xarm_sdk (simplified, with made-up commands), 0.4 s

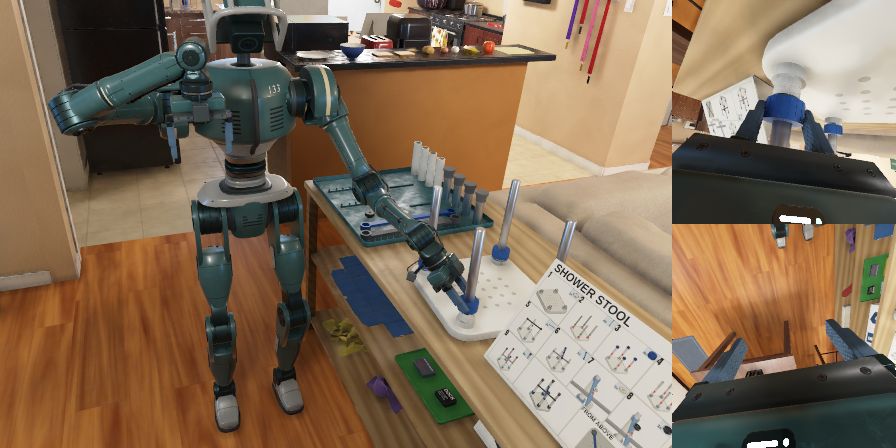R 377 -178 478, 0 0 -100, 0 100 0, 110. L 638 424 95, 55 44 -70, -63 78 0, 50. Base. Camera 1525 -317 909, -81 33 -48, 36 93 4
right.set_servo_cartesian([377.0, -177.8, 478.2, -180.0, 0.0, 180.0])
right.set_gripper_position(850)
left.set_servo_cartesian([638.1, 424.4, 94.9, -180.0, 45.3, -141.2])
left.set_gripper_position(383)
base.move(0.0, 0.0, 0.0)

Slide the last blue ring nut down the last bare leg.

right.set_servo_cartesian([376.8, -177.8, 478.2, -180.0, 0.0, 180.0])
left.set_servo_cartesian([638.1, 423.2, 91.0, -180.0, 45.3, -141.2])
left.set_gripper_position(309)
